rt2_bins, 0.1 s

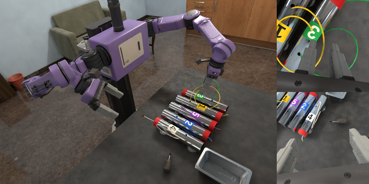R 411 -393 308, 58 40 -71, 57 -82 0, 94. L 560 89 135, -21 -9 -97, -38 93 0, 26. Base. Camera 801 -639 737, -55 52 -65, 76 64 -13

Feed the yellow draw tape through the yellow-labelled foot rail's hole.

0 128 128 128 128 128 128 0 128 128 127 128 128 127 255 128 128 128
